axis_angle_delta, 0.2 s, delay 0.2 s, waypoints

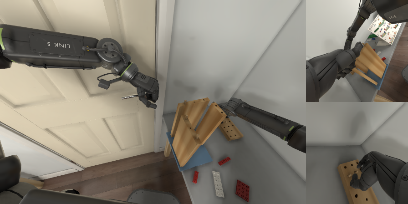R 596 -370 827, 0 2 -100, 79 -61 -1, 10, tips 14 23 91, 14 56 91, 5 37 62, -9 33 55, -18 33 50. L 395 45 1106, -3 -20 -98, 16 97 -20, 0, tips 61 -72 58, 17 -35 53, 4 -34 53, -8 -31 49, -18 -31 46. Base. Camera 133 9 1399, 68 8 -73, 12 -99 0

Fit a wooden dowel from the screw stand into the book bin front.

right position: -0.1 -0.4 -1.1; rotation: -0.43 -0.07 -0.90 2.9; gripper: 1.0; thumb: 0.0 -0.2 -0.1; index: 0.0 -0.1 0.0; middle: 0.0 0.0 0.0; ring: 0.0 0.1 0.0; little: 0.0 -0.1 -0.1
left position: 0.0 0.0 0.0; rotation: -0.65 -0.05 -0.76 0.6; thumb: 0.0 0.0 0.1; middle: 0.0 0.0 0.0; ring: 0.0 0.0 0.0; little: 0.0 0.0 0.0
base: 0.0 0.0 0.0
